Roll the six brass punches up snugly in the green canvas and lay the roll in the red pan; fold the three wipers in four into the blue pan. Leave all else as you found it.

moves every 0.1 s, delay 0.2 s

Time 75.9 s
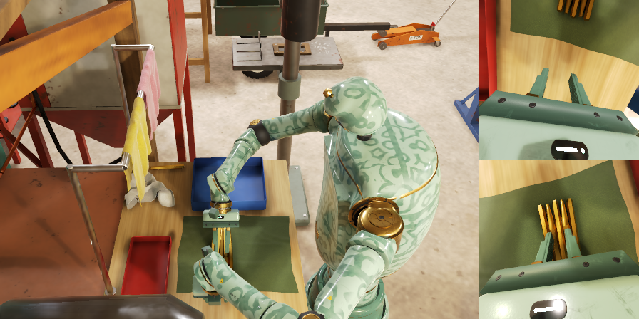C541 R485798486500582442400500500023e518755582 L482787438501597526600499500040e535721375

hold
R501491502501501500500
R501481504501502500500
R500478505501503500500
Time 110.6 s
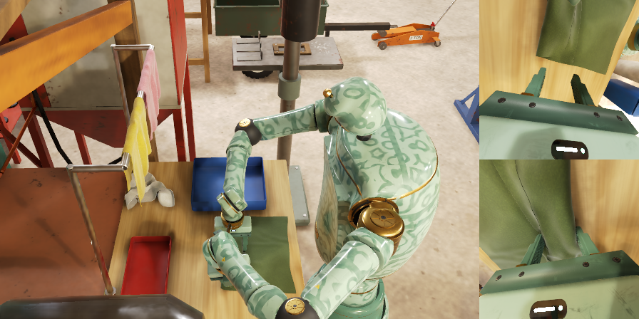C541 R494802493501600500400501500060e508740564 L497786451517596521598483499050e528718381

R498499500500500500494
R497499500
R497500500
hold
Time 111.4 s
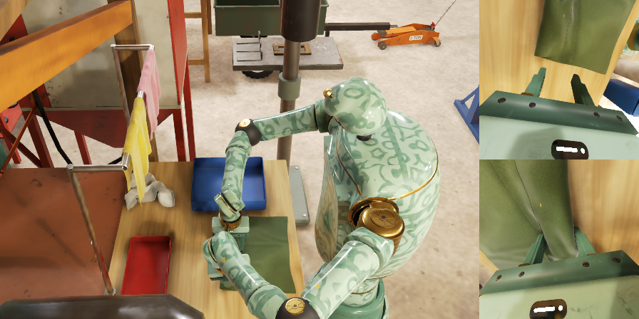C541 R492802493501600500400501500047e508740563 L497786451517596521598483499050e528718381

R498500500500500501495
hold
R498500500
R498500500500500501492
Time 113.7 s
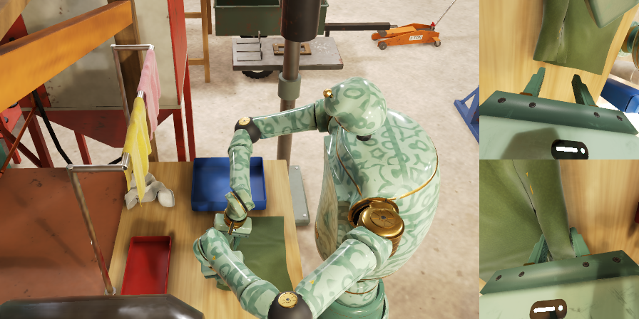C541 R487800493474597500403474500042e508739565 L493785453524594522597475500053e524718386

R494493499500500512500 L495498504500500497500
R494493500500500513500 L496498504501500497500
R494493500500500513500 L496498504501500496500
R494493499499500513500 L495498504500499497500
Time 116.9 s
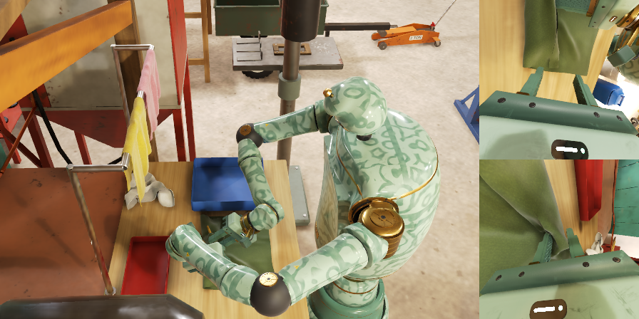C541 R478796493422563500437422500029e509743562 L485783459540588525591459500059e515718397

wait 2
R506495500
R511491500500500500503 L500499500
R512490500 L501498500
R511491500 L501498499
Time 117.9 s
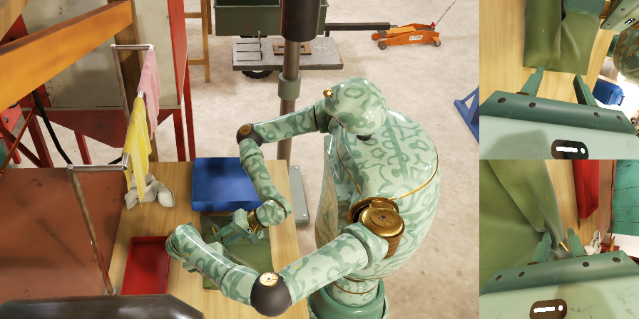C541 R484790493422563500437422500039e509743562 L485782459540588525591459500059e516718397

R503494500499500486500 L500499499501500507500
R503494501499499485505 L500499498502500507500
R502494502499499486500 L500499497502499507500
R502494502499500486504 L500498497501499507503
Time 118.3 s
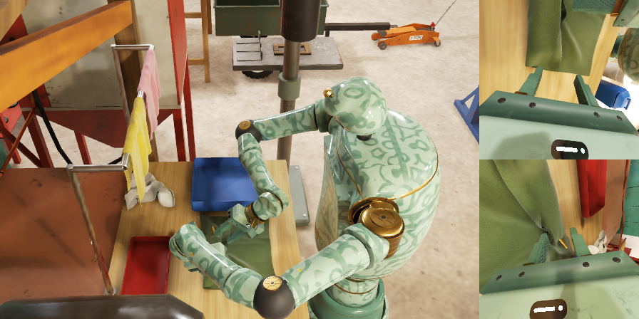C541 R485788493434575499425434501048e508739565 L485782458532591527594467499062e518718393

R503494502499500485500 L500498497501500507500
R503494502499499486505 L500498497501500506500
R503494503498499486500 L500499497502500506500
R503494503498500486504 L500499496502500507500
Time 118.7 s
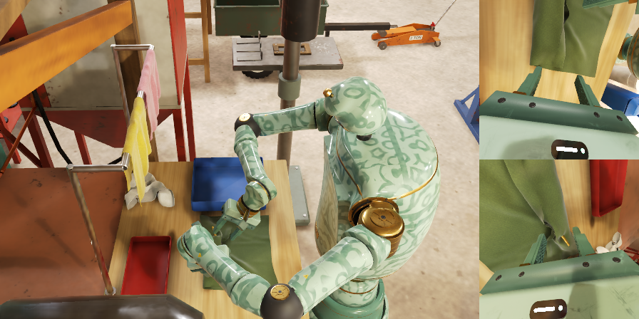C541 R487785494453588497412453501057e507736568 L485781457522593529597477499065e522718388

R503494504499500485500 L501498495501499507500
R503494504499499485505 L501498495501499507504
R503493504499499486500 L501498495502500507500
R503493504499499486504 L501498495502500507500
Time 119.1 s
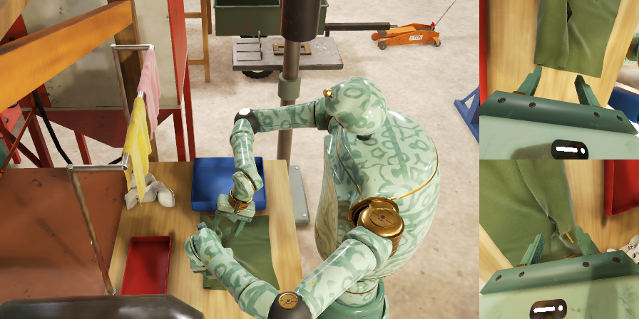C541 R488782496476597494403476501065e507734571 L485781455511594532599489499069e526718383

R502494504499500486500 L501498494501500507500
R502494504499500487500 L501498494501500506500
R501496503499500492500
hold
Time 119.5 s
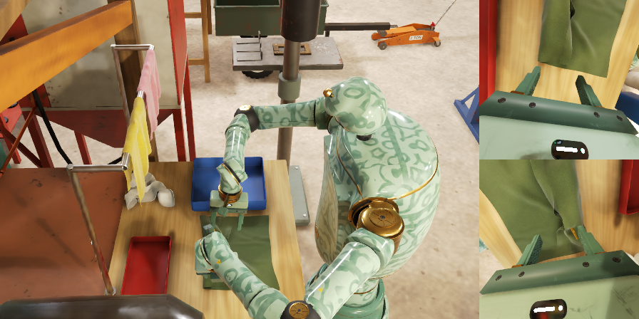C541 R489780497495600492400495501069e507732572 L485780453502594534600498499069e531719379

hold
hold
R494504505500500500503 L499503512498500501505
R487508509499500500504 L496506524495500501510
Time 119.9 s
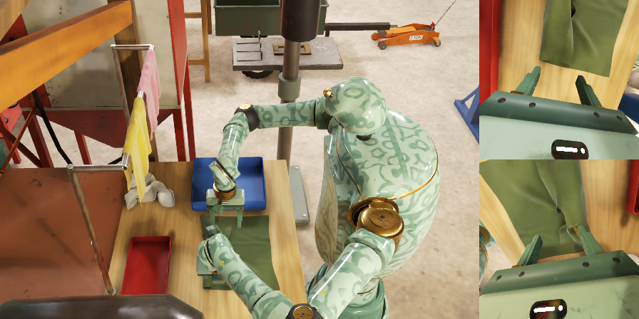C541 R489779498500600491400500501069e507732573 L485780452501594534600499499069e531719378

R485509510 L495508528494500500500
R486510509499500500500 L496508526495500500504
R487510507499500500500 L497508522495500500500
R489509506499500500504 L497508520495500500505
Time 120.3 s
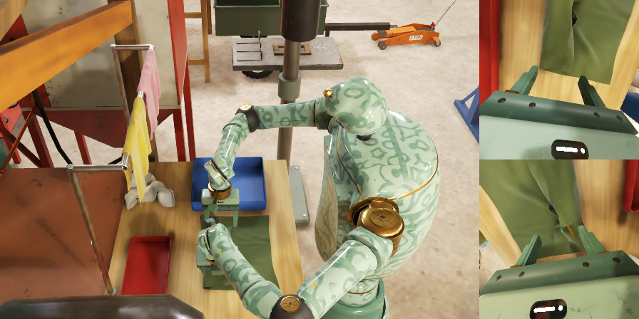C541 R484783501500599490400500501073e508735575 L483783462500596528600500499083e522719388

R490509506498500501500 L497509519495500500500e484496522
R492510505 L498510516494500500504e486497521
R496511503499500500500 L499509512494500500500e488500520
R498511501499500500500 L500510509495500500500
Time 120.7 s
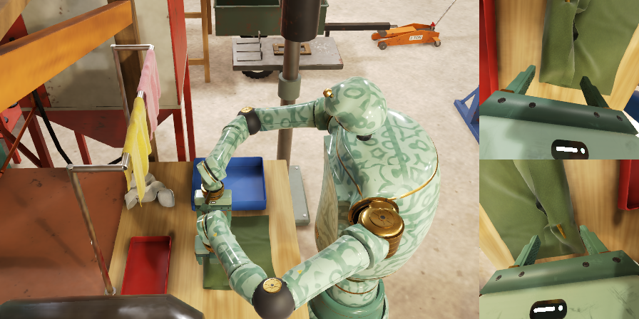C541 R479787504500599487400500501077e510739576 L482787471501598520600500499092e515719398

R499511500 L500511507497500501500
R500510500499500501503 L500511506
R501511499 L500511505
R501512500500500500500 L501512504
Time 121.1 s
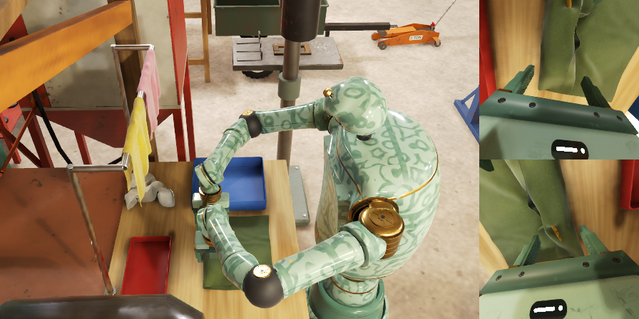C541 R477792504500599486400500501077e511742576 L482792475500599514600500499092e512720404

R501512499 L501513503
R501512498 L500514503
R501512498 L501514502
R500512498 L501513501
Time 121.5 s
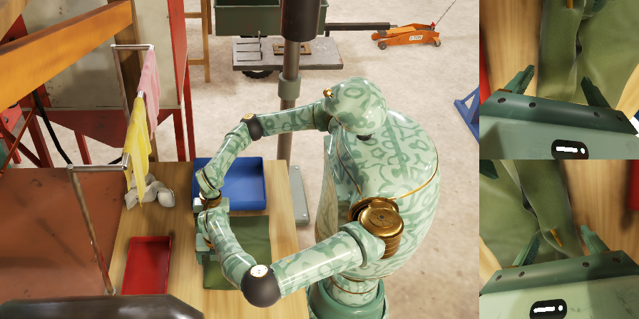C541 R477798504500599486400500500080e512745575 L482798476500599514600500499092e511724406

R500508499 L501508500
L500502500
hold
hold
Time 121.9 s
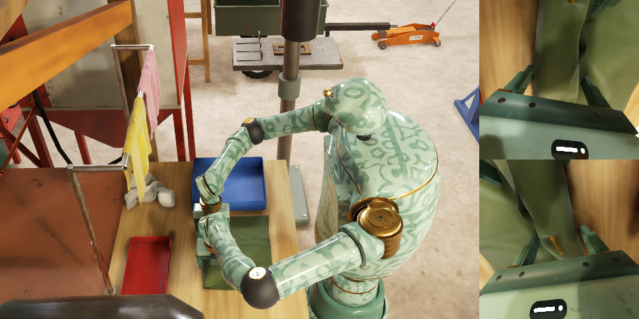C541 R477802503500599486400500500080e512747575 L482803477500599514600500499092e511727406

R501499500500500500495 L500500500500500500495
R501499500500500500491 L499500500500500500489
L498499501
R500500500500500500495 L498499500500500500493
L498499500
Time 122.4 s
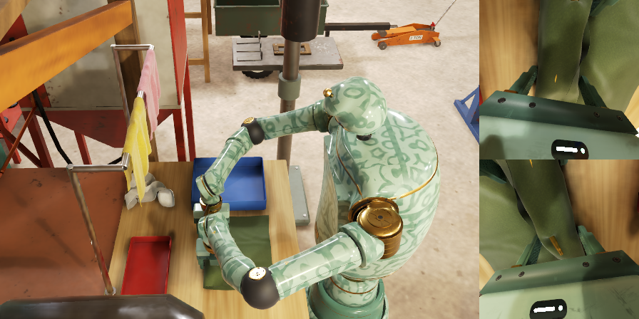C541 R477802503500599486400500501071e512747575 L481803477500599514600500499081e511727407

R500499500500500500496 L498500500500500500495
hold
R500499500500500500495 L499499500500500500493
R500500500 L498499500
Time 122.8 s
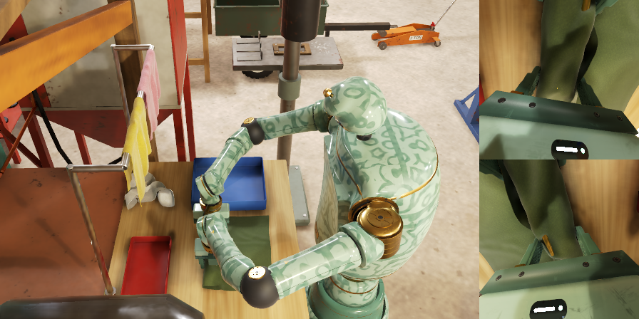C541 R477802503500599486400500500062e512747575 L480803477500599514600500499069e511727407

R500500500500500500496 L498500500500500500495
L498500500
R500500500500500501494 L498500500500500500493
hold
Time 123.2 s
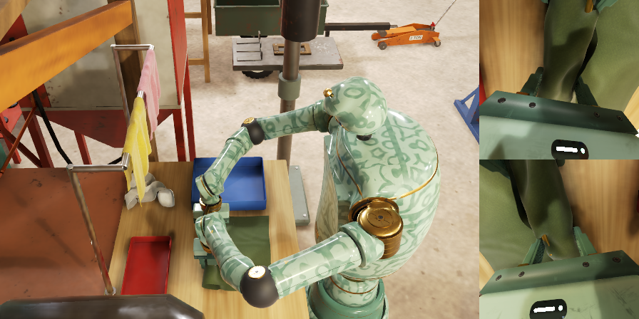C541 R477802503500599486400500500055e512747574 L479803477500599514600500499058e511727407

R500499500500500500496 L499500500500500500493
L498500500
R501500500500500500495 L498500500500500500495
hold
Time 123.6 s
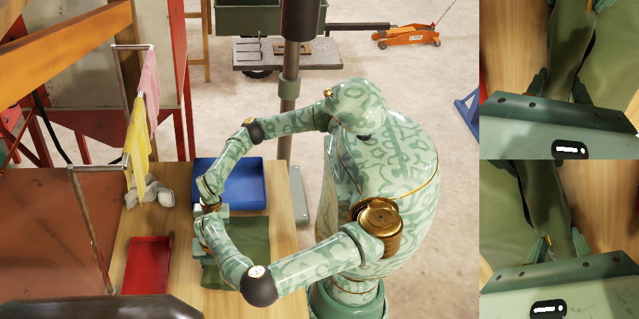C541 R477802503500599486400500500046e512747575 L478803477500599514600500500046e511727408

R500500500 L499499500
hold
hold
R500500500500501500496
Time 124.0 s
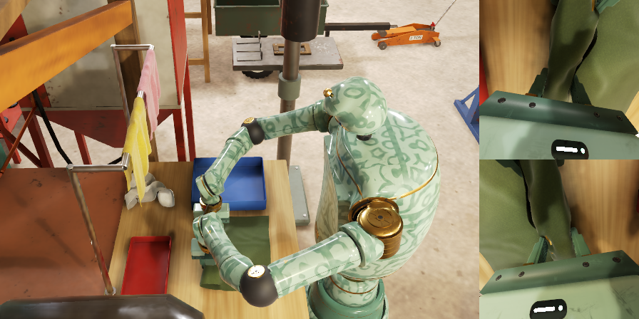C541 R477802503500599486400500500043e512747575 L477803477500599514600500500042e511727408

R500500500500501500508
hold
hold
hold
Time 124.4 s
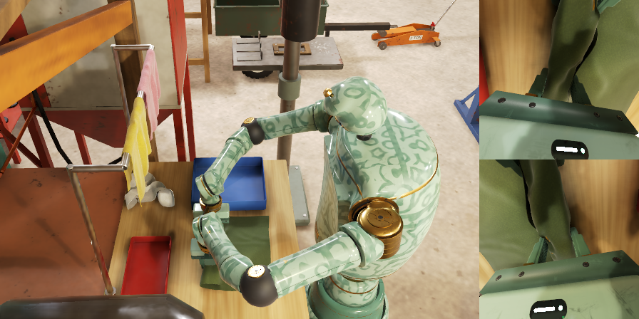C541 R477802503500599486400500501043e512747575 L477803477500599514600500500042e511727408

hold
hold
hold
hold
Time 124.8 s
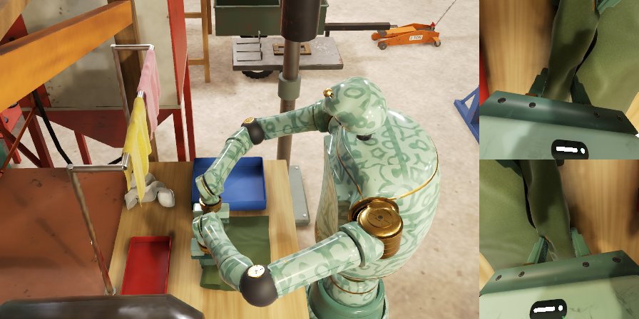C541 R477802503500599486400500501043e512747575 L477803477500599514600500500042e511727408

hold
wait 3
R500500500500500500506 L500500500500500500497
hold
L501500500500500500496
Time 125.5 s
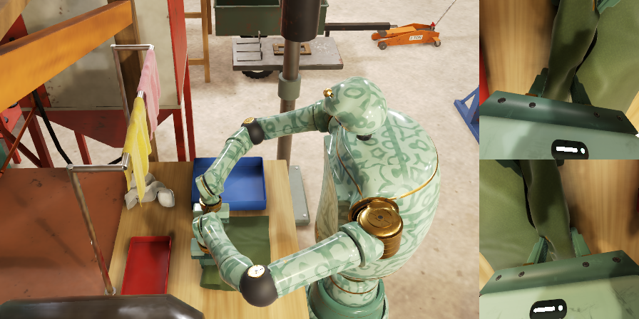C541 R477802503500599486400500501043e512747574 L477803477500599514600500500042e511727408

L501499500500500500508
hold
hold
R500500500500500501500
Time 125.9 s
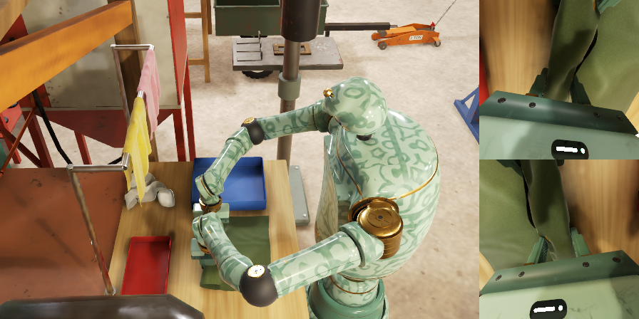C541 R477802503501599486400501500043e512747574 L477803477500599514600500500041e511727408

R500500500500500501505 L501500500500501500506
hold
hold
L500499500
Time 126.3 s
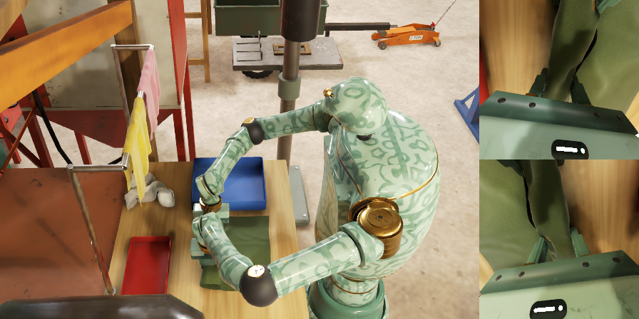C541 R477802503500599486400500500042e512747575 L477803477500599514600500500041e511727408

hold
hold
R500500500500500500505 L501499501500500500504
hold
